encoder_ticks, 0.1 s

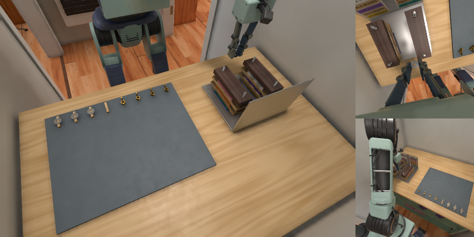R joints -14 35 25 102 -20 48 49, 445 268 171, 0 -1 -100, -1 -100 1, 24. Torso joints 411. Base. Camera 862 -169 605, -47 26 -84, 41 91 5
1890,2443,2335,3209,1823,2594,2607,24,411,0,0,2048

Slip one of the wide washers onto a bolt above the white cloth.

1823,2491,2327,3126,1818,2624,2648,14,411,0,0,2048
